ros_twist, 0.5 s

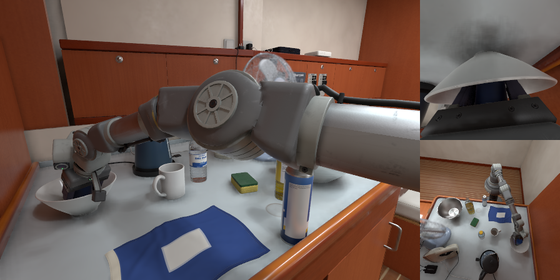R 378 760 56, 27 58 -77, -91 42 0, 60. Camera -50 299 331, 95 19 -25, 19 -98 -2

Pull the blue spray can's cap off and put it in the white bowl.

twist: {linear: {x: -0.001, y: 0.000, z: 0.002}, angular: {x: 0.00, y: 0.00, z: 0.00}}
gripper: {position: 0.071}
